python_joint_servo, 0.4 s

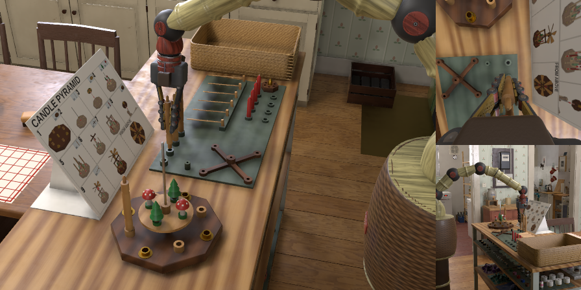R joints 14 44 23 55 9 59 -107, 766 -142 115, 0 14 -99, 100 -3 0, 16. Torso joints 310. Base. Camera 365 1044 907, 18 -80 -57, -97 -23 2
arm.servo_j([0.242, 0.769, 0.397, 0.968, 0.159, 1.038, -1.865])
arm.gripper.move(0.016)
torso.move(0.310)
base.move(0.000, 0.000, 0.000)

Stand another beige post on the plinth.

arm.servo_j([0.147, 0.652, 0.409, 1.051, 0.160, 1.051, -1.809])
arm.gripper.move(0.000)
